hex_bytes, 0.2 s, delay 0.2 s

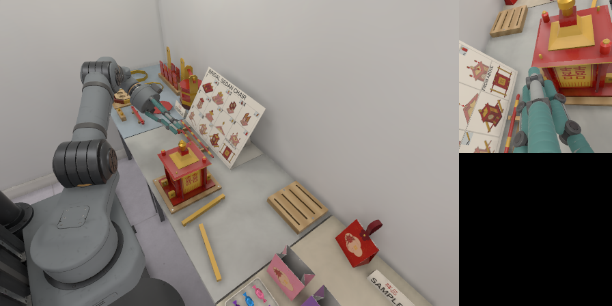R -172 566 711, 77 43 -48, -39 -30 -87, 17. Base. Camera 1505, 4 70 72, 100 -5 0

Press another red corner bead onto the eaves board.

87A8758F175597571CEE9800800800
